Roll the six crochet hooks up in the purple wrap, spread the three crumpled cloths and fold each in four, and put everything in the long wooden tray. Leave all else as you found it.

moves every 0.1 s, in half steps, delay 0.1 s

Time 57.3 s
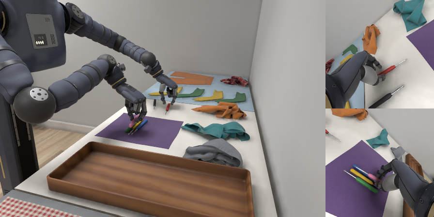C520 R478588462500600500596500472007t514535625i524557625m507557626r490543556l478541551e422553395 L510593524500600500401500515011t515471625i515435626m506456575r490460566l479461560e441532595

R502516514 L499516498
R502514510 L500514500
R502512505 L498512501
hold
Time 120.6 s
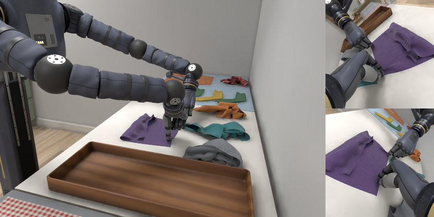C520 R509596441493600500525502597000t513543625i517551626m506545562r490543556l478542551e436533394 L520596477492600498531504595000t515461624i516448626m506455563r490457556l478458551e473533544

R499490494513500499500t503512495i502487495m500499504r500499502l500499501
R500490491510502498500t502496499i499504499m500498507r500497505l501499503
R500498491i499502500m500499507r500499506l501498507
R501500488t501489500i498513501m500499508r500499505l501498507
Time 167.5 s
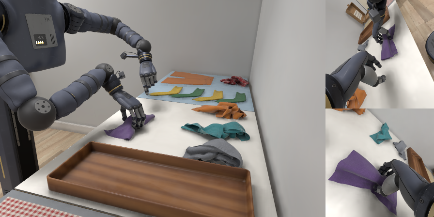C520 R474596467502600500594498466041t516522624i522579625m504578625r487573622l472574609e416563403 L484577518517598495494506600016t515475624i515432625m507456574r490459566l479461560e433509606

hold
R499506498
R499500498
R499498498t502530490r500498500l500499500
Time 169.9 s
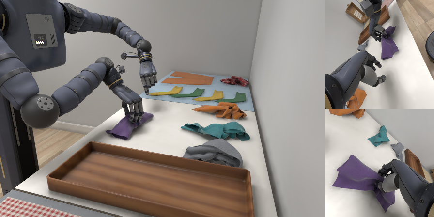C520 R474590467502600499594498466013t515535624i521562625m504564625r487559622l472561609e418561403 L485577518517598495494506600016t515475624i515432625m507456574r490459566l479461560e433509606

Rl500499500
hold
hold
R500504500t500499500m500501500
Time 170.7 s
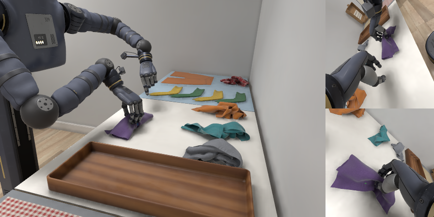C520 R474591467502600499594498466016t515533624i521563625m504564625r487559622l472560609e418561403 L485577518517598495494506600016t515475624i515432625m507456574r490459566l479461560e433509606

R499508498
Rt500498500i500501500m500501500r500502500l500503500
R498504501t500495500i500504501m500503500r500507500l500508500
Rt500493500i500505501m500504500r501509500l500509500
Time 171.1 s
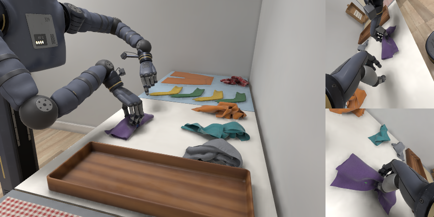C520 R474593467502600499594498466021t515530624i521565625m504566625r487563622l472565609e417562402 L485577518517598495494506600016t515475624i515432625m507456574r490459566l479461560e433509606

Rt500494500i500504500r500508500l500508500
hold
hold
hold
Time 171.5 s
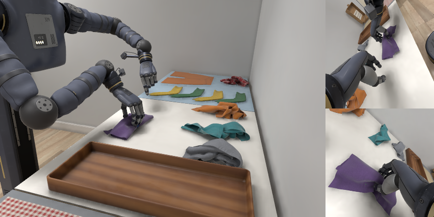C520 R474593467502600499594498466028t515525624i521568625m504568625r487569622l472571609e417562403 L485577518517598495494506600016t515475624i515432625m507456574r490459566l479461560e433509606

Rt500496500i500504500m500504500r500504500l500504500
hold
hold
hold
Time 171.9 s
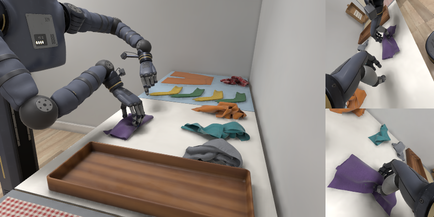C520 R474593467502600499594498466035t515522624i521572625m504572625r487573622l472574609e417562403 L485577518517598495494506600016t515475624i515432625m507456574r490459566l479461560e433509606

Rt500496500i500504500m500504500r500504500l501504500
Rt500496500i500504500m500505500
R500498500t500496500l500504500
hold
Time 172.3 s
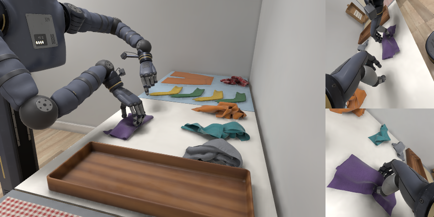C520 R474592467502600499594498466043t515518624i521576625m504576625r487576622l473578609e417562403 L485577518517598495494506600016t515475624i515432625m507456574r490459566l479461560e433509606

Rt500496500i500504500m500504500r500504500l500504500
Rt500496500i500504500l500504500
Ri500504500
hold
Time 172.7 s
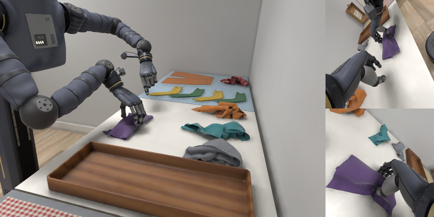C520 R474592467502600499594498466050t515514624i521579625m503580625r487580622l472582609e417562403 L485577518517598495494506600016t515475624i515432625m507456574r490459566l479461560e433509606

R500496500t500497500i500503500m501503500r500503500l500503500
R499486498
R499478498t500496500i500504500m500504500r501504500l500504500
R500474500t501496500m500503500r501504500
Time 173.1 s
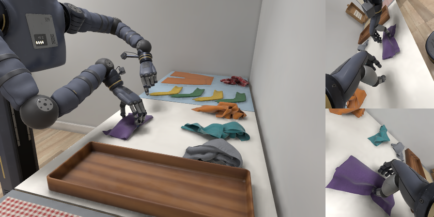C520 R474590466502600499594498466056t514511624i521582625m504583625r487583622l472586609e418561403 L485577518517598495494506600016t515475624i515432625m507456574r490459566l479461560e433509606

R500476500t501496500i500504500m500504500r500504500l500503500
R499478498t500496500i500504500m500504500r500504499l501501500
R498480496500498500500t500496500
R499482492500494500500i500502500m500502500r500502500l501500500
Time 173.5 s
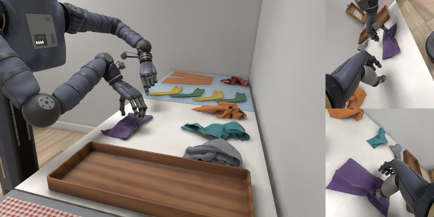C520 R473585466502600500594498466065t515507624i521587625m504587625r488587621l473588609e419560403 L485577518517598495494506600016t515475624i515432625m507456574r490459566l479461560e433509606

R496484486500488500500t500498500i500502500m500502500r500502500l500503499e504488474
R494484476501486502500
R491486465501486502500t500498500i500502500m500502500r500502500l499503499
R489486455500486500500l500502500
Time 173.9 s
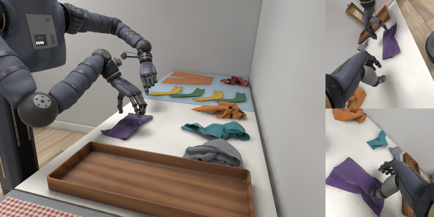C520 R472581461501600500597499476069t515505624i521589625m504589625r488590621l473591608e419558395 L485577518517598495494506600016t515475624i515432625m507456574r490459566l479461560e433509606

R485486446500486500500t500498500i500502500m500502500r500502500l500502500
R483488437501486502500i500501500m500501500
R480490430501486502500t500498500i500502500m500502500l500501500e461478425
R480490424500486500500t500499500i500501500m500501500r500501500e451472419
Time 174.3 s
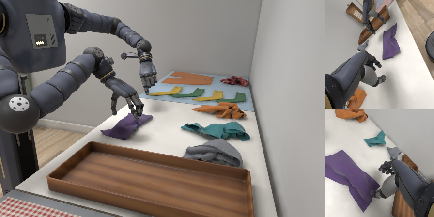C520 R468578446501600500599499488073t515503625i521591625m504591625r488591621l472593608e411554380 L485577518517598495494506600016t515475624i515432625m507456574r490459566l479461560e433509606

R479490417500486500500t500498500i500502500m500502500r500502500l500502499e442470418
R477494412499486503500t500499500i500501500m500501500e431466417
R476496416501488502500r500501500e430462426
R486496449500494500500
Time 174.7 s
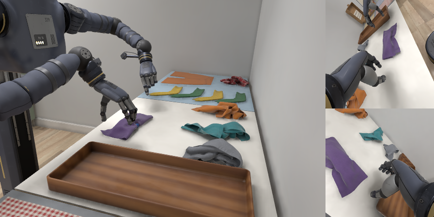C520 R463577428500600500600500497076t515502625i521592625m504592625r487593622l472594607e397547363 L485577518517598495494506600016t515475624i515432625m507456574r490459566l479461560e433509606

hold
hold
hold
hold
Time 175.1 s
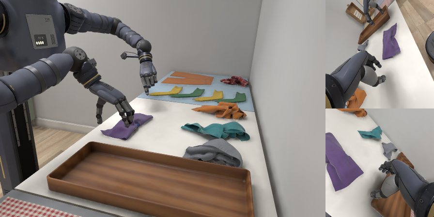C520 R463577428500600500600500497076t515501625i521592625m504592625r487593622l472594607e396546361 L485577518517598495494506600016t515475624i515432625m507456574r490459566l479461560e433509606

Rl500499501
Rt500499500i499501500m500499500
Rt500496500i498505500m500484495r500491499l500497501
Rt500491500i496509500m501461479r500470490l503477503
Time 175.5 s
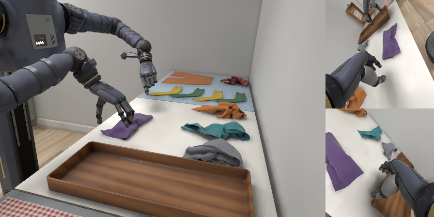C520 R463577428500600500600500497076t515500625i520594625m504588625r487591621l473592608e396546361 L485577518517598495494506600016t515475624i515432625m507456574r490459566l479461560e433509606

Rt500489499i495511499m502456461r502452468l506453488
Rt500491498i496508498m502469459r503458454l506451464
Rr502478456l504470451
Rr501495475l501493464
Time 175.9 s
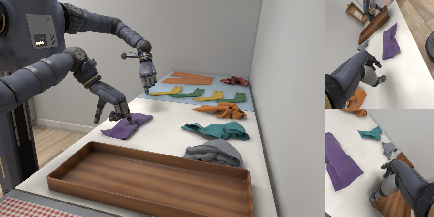C520 R463577428500600500600500497070t515489623i515604624m506544581r490540577l479538577e396546361 L485577518517598495494506600016t515475624i515432625m507456574r490459566l479461560e433509606

Rm500499494l500501486
Rt500499500m500500495
Rr500500499l500500498
Rt500501501i500501500 L499500498500498500500t501504500i500496500
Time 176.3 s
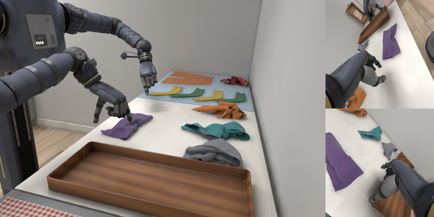C520 R463577428500600500600500497071t515487623i515604624m506543574r490540567l479539562e396546361 L485577518517598495494506600016t515475624i515432625m507456574r490459566l479461560e433509606

R501500508502504499500r500500499 L501500488500488504500
R500502515504508498500t500503501i500499500l500500499 L501500478497478508500t500504500i499495500
R502504519506508499500 L501500473496472511500t500505500i500494500e516504491
R502504519506510499500i500497501 L502500475496470511500i500496500
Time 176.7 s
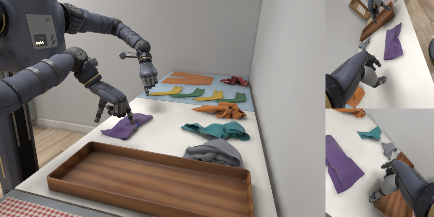C520 R464577430501600503600499493068t515490624i515603624m506543574r490540566l478539560e397548363 L485577514512599495480507598023t515479624i515427625m507456574r490459566l479461560e435510605

R501504517505510498500t500502501 L502500475498470510500t500507500i500493500
R501506517504510498500i500497501 L500504476498470510500t500504500i500497500
R501506517504510498500t500502500 L502502475498470510500t500508500i500493500
R500506515505510498500t500503500i500498500 L500502476496472511500t500503500i500497500
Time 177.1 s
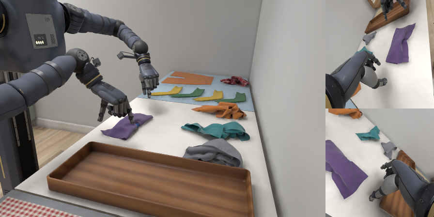C520 R464579435503600506599498484064t515493624i515600625m506543574r490540566l478539560e399551367 L485578508505600495456506589034t515487624i515419625m507456574r490459566l479461560e439513602

R500508515506510499500t500505501i500494501r500500499l501500499 L500502476496472511500t500508500i500492500
R502508514506510499500t500503500i500498500r500500499 L501504478497470508500t500503500i500497500
R501508513504510498500t500505501i500495501 L499504478498470510500t500509500i500491500
R499510513504508498500t500501500i500500499r500500501 L499504478496470511500t500503500i500497500
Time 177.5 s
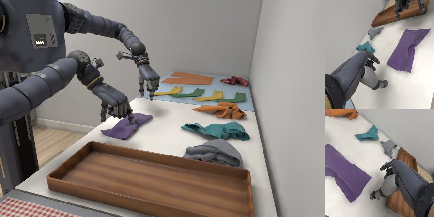C520 R464580438504599510597498476057t515498625i515595626m506543574r490540565l479539559e399555371 L485579503498600493437504577045t515494625i515412625m507456574r490459566l479461560e442516600

R499510513505508498500t500505501i500495501r500500499 L499504478496470511500t500509500i500491500
R501510513505510498500t500499499i500501499r500500501 L500506480498472510500t500507500
R499510513504508498500 L497510479496474506500
R499512513502506499500r500500501 L497512479495476502500
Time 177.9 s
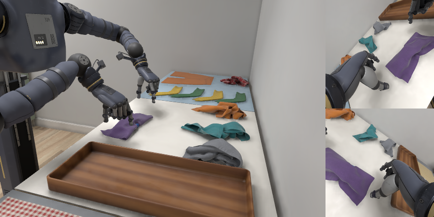C520 R464583441506599513596498471056t515498624i515595625m506543574r490540566l479539559e399558374 L484581498494599489422502562056t515502625i515405625m507456574r490459566l479461560e445521596

R499514512502506499500 L497518477496478502500
R499516512502506499500 L497522477496478502500
R500518511502506499500 L497526479496478502500e513526479
R500520509502506499500 L496528482496478502500
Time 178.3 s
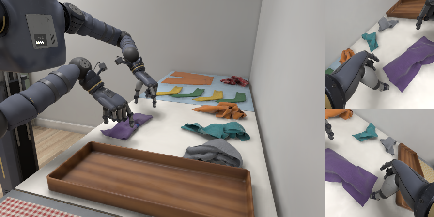C520 R464586443507599514594498467057t515497624i515596625m506543574r490540566l479539559e398560377 L484585494495599486413503550056t515502625i515405625m507456574r490459566l479461560e448527592

R499520507502506499500 L499526487496478502500
R498518505502506499500 L499526492496480502500
R499518503501504497500 L498522496498488501500
R498520501 L499522498
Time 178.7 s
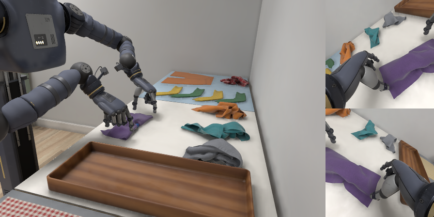C520 R464590445509598515593497463057t515497624i515596625m506543574r490540566l479539559e397563378 L484590492496598483407503538056t515502625i515405625m507456574r490459566l479461560e448533589

R500520500 L500520500
R500520500e497500497 L498520501
R500520500 L498520501
R500518500 L500518500
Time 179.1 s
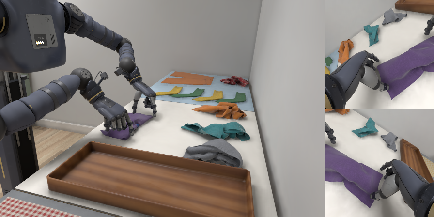C520 R464595445509598515593497463057t515497624i515596625m506543574r490540566l479539559e395563378 L484595492496599483407503538056t515502625i515405625m507456574r490459566l479461560e447535588

R500510500 L500510500
hold
R500500500
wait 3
L499498498
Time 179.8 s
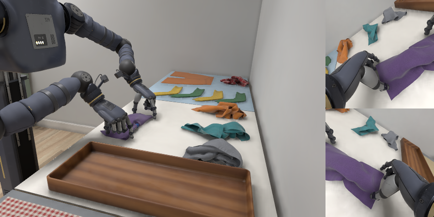C520 R464596445509598515593497463057t515497624i515596625m506543574r490540566l479539559e395563378 L484596492496599483407503538056t515502625i515405625m507456574r490459566l479461560e447535588

hold
hold
L500498500
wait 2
R500500500501500502500t500502500i500499500 Lt500498500i500501500
